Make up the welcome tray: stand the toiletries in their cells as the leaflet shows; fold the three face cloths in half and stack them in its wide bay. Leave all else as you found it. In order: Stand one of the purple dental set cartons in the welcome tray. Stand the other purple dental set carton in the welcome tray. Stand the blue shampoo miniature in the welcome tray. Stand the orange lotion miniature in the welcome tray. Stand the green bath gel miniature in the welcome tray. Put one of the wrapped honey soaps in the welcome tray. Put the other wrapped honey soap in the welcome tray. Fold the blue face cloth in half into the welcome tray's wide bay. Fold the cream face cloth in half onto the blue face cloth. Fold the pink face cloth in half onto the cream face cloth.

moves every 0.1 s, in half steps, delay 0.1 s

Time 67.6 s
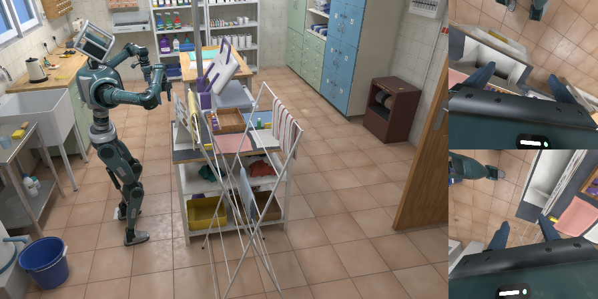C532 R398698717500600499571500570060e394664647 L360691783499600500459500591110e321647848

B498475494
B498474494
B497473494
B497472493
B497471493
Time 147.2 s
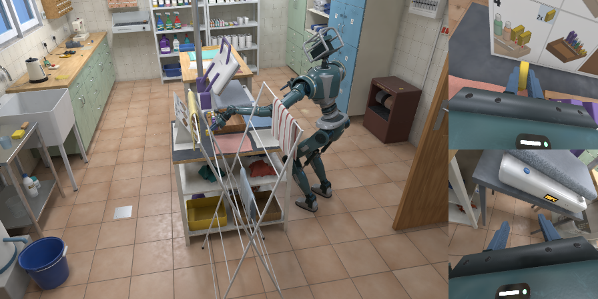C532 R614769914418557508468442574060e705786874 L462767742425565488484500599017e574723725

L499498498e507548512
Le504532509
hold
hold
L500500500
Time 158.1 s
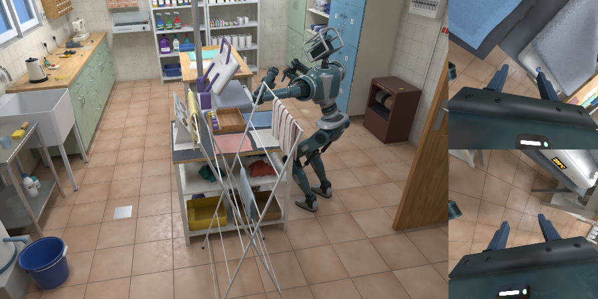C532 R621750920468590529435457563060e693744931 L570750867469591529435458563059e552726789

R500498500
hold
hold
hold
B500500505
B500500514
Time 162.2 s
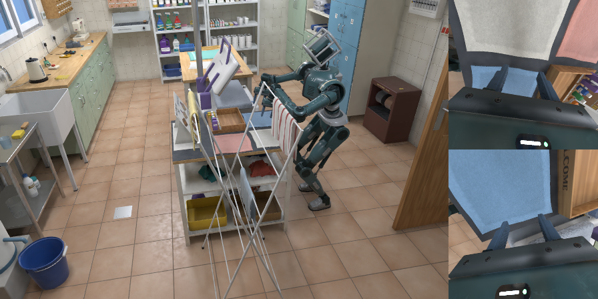C532 R555759836475597496404475485060e590737903 L565759775475597496404474486059e608723710

R499528508501502482500e497480510 L491528546503502483500
R498530511501502482500e498482507 L491530546503502483500
R500532510503502483500e500494503 L491530541503502483500
R500534507502500486500 L493532538504502485500
R501540504501500487500 L494540529503500488500
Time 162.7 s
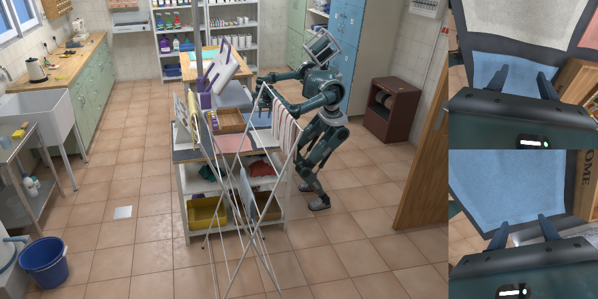C532 R555767838491600499401491487060e589732905 L562766787490599498401490487059e602725722

R500544503501500492500 L496544518501500492500
R500542500501500494500 L498542507500500493500
R500538500501500494500 L498538501501500494500
R500528500 L500530500502500496500
R500520500500500497500 L500524500
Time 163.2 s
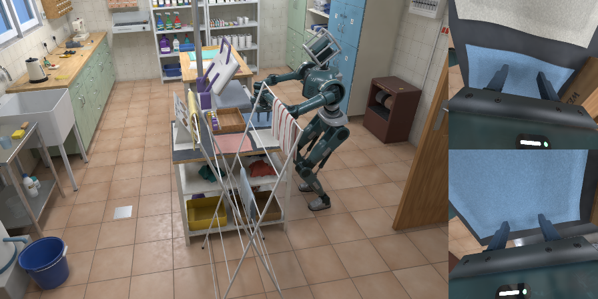C532 R555777839499600500401499487060e590736904 L561777791499600500401499487059e601730728

R500510500
hold
L500500500
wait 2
R500502500 L500502500
R500506500 L500504500
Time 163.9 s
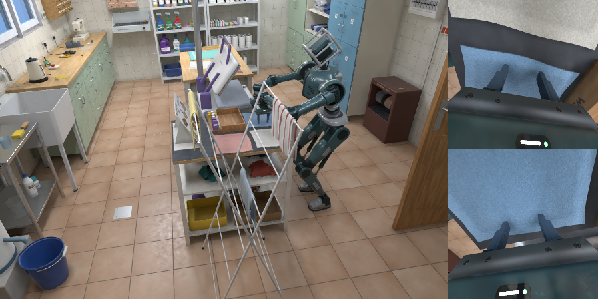C532 R555780839500600500401500487060e591737903 L561780791500600500401500487059e602731728

R500508500 L500506500
R500508500 L500508500
R500506500 L500508500
R500506500 L500506500
R500508500 L500506500
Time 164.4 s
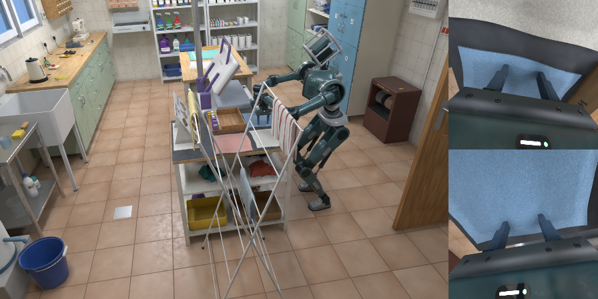C532 R555781839500600500401500487060e591738903 L562782791500600500401500487059e602732728

L498506501
L497506500
L500506500
L500508500
L500508500
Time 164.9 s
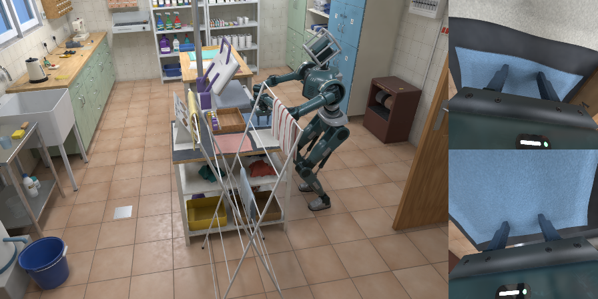C532 R555782839500600500401500487060e591738903 L562783791500600500401500487059e602733728

L500508500
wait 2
R500506500500500500492 L500506500499500498493
hold
R500508500
hold
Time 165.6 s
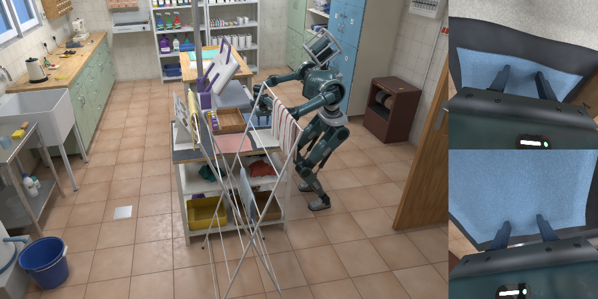C532 R555782839500600500401500487053e591738903 L562784792500600500401500487053e602733728

R500506500500500500493 L500508500500500500493
hold
R500508500500500500494 L499506498500500500493
hold
R498506501502500499492 L499506498500500500494
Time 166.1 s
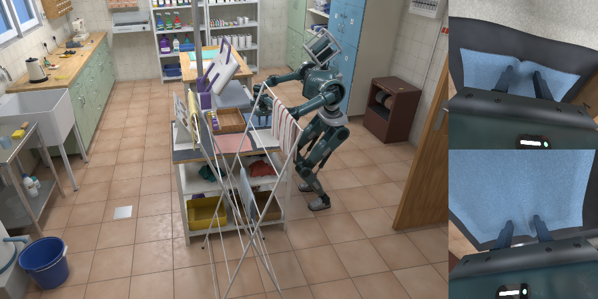C532 R555782839500600500401500487042e591738903 L562784792500600500401500487041e602733728

hold
R500508500500500500494 L500508500500500500493
hold
R501506502500500500492 L500506500499500498493
hold
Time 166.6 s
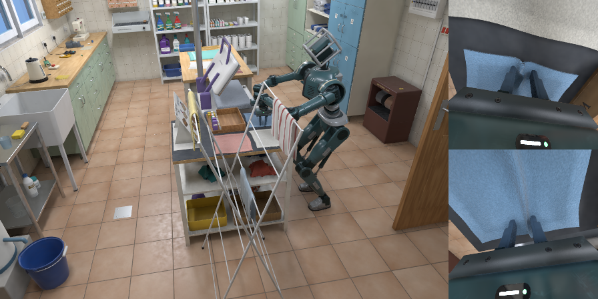C532 R555782839499600500401499487029e591738903 L561784792499600500401499487030e602733728

R498508501499500498494 L499508498500500500493
hold
R501506502502500499492 L500506497502498499493
R501508502
R504508502502500499496 L502508499499500498495
